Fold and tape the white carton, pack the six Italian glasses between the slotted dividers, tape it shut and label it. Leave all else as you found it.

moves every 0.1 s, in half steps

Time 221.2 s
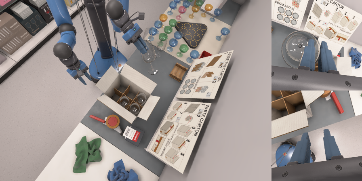C571 R442685325526593473434497425030e405671406 L524637347566555449453479415013e489669425

L435496419506508499500
L429514425508510502500
L426528431509510504500
L425542439508508507500
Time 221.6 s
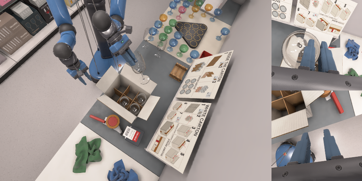C571 R442685325526593473434497425030e405671406 L509640330563559449448484416013e482660417

L430554447510508510500
L453570460512506514500
L481582469511504517500
L512588484511502519500
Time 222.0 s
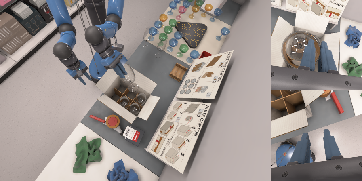C571 R442685325526593473434497425030e405671406 L499654320555569452446486417013e480657414

L531588494511500519500
L537582496510500518500
L533572493510500518500
L527568492510500515500
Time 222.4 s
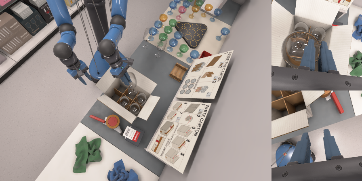C571 R442685325526593473434497425030e405671406 L506672318544579458448484416013e487659415

L523562492509500513500
L513536495505500509500
L504510500
hold
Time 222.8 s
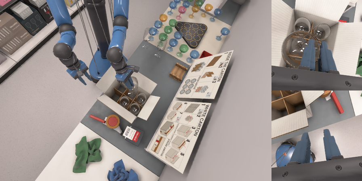C571 R442685325526593474434497425030e405671406 L509681316538584461449484416013e490659414

L499496503
hold
hold
L500518504503500505500
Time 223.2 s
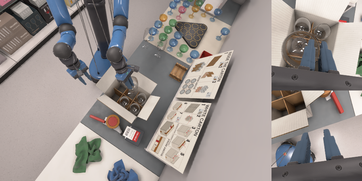C571 R442685325526593473434497425030e405671406 L509681316538584461449484416013e490659414

L502540508506500511500
L504554507
L502562504
L501572502
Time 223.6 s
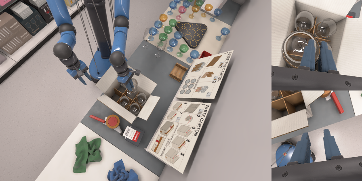C571 R442685325526593474434497425030e405671406 L509693317534586463449484415013e492661417

L498580501
L498584501
L498584501
L499582503
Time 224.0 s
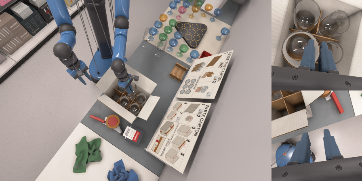C571 R442685325526593473434497425030e405671406 L509712317535586463449484415013e492663419

L499574503501502502500
L499560503
L501542502500500500500
L501520502
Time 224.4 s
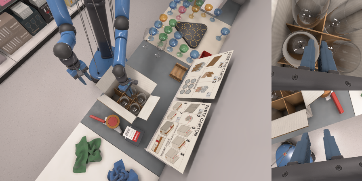C571 R442685325526593474434497425030e405671406 L509726317534587463449484416013e492663418

hold
L498496501
hold
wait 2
L500500500500500500510
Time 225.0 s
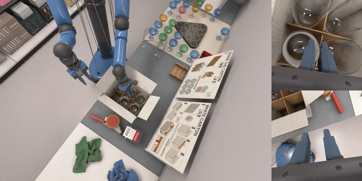C571 R442685325526593474434497425030e405671406 L509727317534587463449484415013e492663418

L500500500500500500508
hold
hold
hold
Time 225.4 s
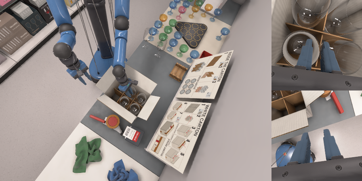C571 R442685325526593473434497425030e405671406 L509727317534587463449484415021e492663418

hold
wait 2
L500460500
L499420498500500500506
L494404494
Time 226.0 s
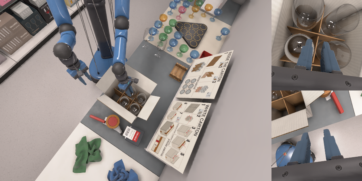C571 R442685325526593474434497425030e405671406 L509716317534587463449484415021e492663419

L491404491500496500509
L494418494496486505500
L501438502491476509500
L506460511490470510500
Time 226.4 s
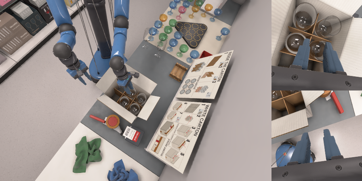C571 R442685325526593474434497425030e405671406 L508699316534586463461478411030e491662417

L510474515488468511500
L511478517488468511500
L511478517488466511500
L511480517488466511500
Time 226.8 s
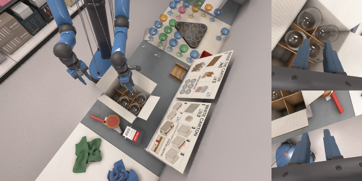C571 R442685325526593473434497425030e405671406 L511694320536586464487467407030e492663418

L512482518489468513500
L513482520489468513500
L514484522488468511500
L514486522488468511500
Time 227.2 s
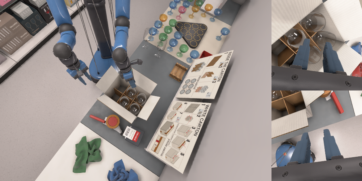C571 R442685325526593474434497425030e405671406 L514691324537586465514458410030e493665420

L515486524488468511500
L515486524488468511500
L517486523489466513500
L518488524489466513500
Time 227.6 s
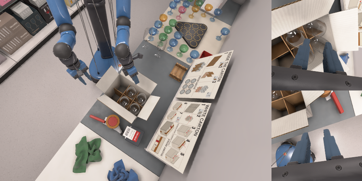C571 R442685325526593474434497425030e405671406 L517688329537587466540452422030e494667423

L519490526488468511500
L519492526488468511500
L520492528486468512500
L520492528486468512500
